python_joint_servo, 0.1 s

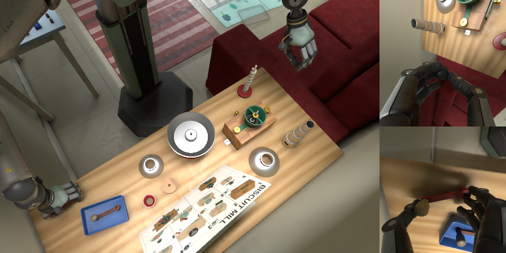R joints 78 75 -123 62 -48 16 -8, 384 -688 34, 1 0 -100, -4 100 0, 85, tips 0 -53 145, 23 58 146, 0 50 146, -23 37 146. L joints 108 47 -115 108 -58 -20 145, 641 242 280, 53 0 -85, -85 5 -53, 21, tips 0 19 145, 23 -11 145, 0 -20 147, -23 -10 145. Torso joints 801. Base. Camera 741 -427 977, -26 28 -92, 70 72 2
right.servo_j([1.365, 1.305, -2.144, 1.087, -0.829, 0.277, -0.132])
right.gripper.move(0.085)
right.move_thumb(0.000, -0.053, 0.145)
right.move_index(0.023, 0.058, 0.146)
right.move_middle(0.000, 0.050, 0.146)
right.move_ring(-0.023, 0.037, 0.146)
left.servo_j([1.879, 0.815, -2.009, 1.881, -1.020, -0.345, 2.530])
left.gripper.move(0.021)
left.move_thumb(0.000, 0.019, 0.145)
left.move_index(0.023, -0.011, 0.145)
left.move_middle(0.000, -0.020, 0.147)
left.move_ring(-0.023, -0.010, 0.145)
torso.move(0.801)
base.move(0.000, 0.000, 0.000)

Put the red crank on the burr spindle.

right.servo_j([1.430, 1.346, -2.129, 1.131, -0.904, 0.245, -0.160])
right.gripper.move(0.070)
right.move_thumb(0.000, -0.033, 0.145)
right.move_index(0.023, 0.034, 0.146)
right.move_middle(0.000, 0.034, 0.146)
right.move_ring(-0.023, 0.036, 0.146)
left.gripper.move(0.006)
left.move_thumb(0.000, 0.010, 0.142)
left.move_index(0.023, -0.010, 0.145)
left.move_middle(0.000, -0.006, 0.142)
